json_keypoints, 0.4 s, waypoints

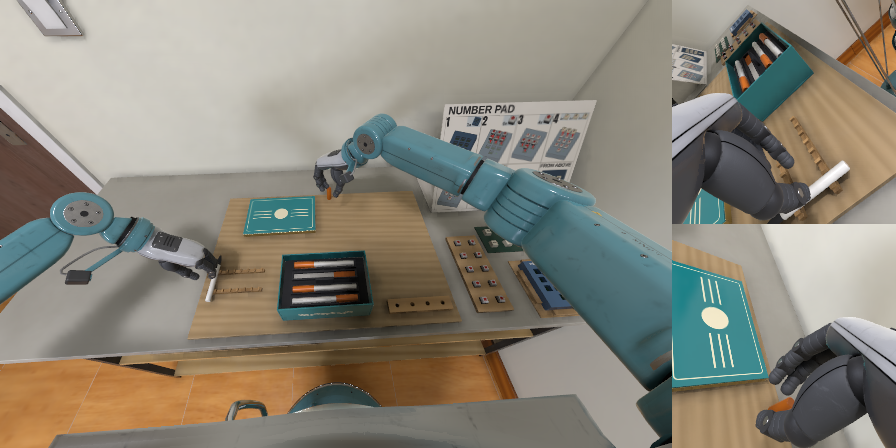R 621 -17 909, 0 3 -100, 71 71 2, 26, tips 15 26 124, 24 67 125, 6 67 125. L 398 276 875, 0 0 -100, 0 100 0, 10, tips 15 -29 124, 15 -64 125, 6 -44 74. Base. Camera 146 -5 1352, 62 -4 -78, -6 -100 0
{"right": {"points": [620.8, -20.3, 1028.5, 604.2, -33.4, 908.1, 636.9, -0.7, 908.9], "thumb": [15.3, 26.1, 124.0], "index": [23.7, 67.3, 125.2], "middle": [6.4, 67.2, 125.0]}, "left": {"points": [398.3, 276.3, 994.6, 398.5, 290.9, 874.6, 398.5, 261.4, 874.7], "thumb": [15.2, -29.4, 124.2], "index": [15.0, -64.1, 125.4], "middle": [6.4, -43.6, 74.4]}, "base": [0.0, 0.0, 0.000]}

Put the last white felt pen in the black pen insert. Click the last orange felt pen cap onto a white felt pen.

{"right": {"points": [670.5, -17.1, 1027.9, 649.0, -24.2, 907.8, 692.8, -8.6, 908.0], "thumb": [15.0, 25.5, 124.4], "index": [23.6, 67.4, 125.5], "middle": [6.3, 67.9, 124.5]}, "left": {"points": [398.3, 276.4, 994.6, 398.5, 291.0, 874.6, 398.5, 261.2, 874.7], "thumb": [15.2, -29.2, 124.2], "index": [14.7, -64.1, 125.4], "middle": [6.6, -43.6, 74.6]}}
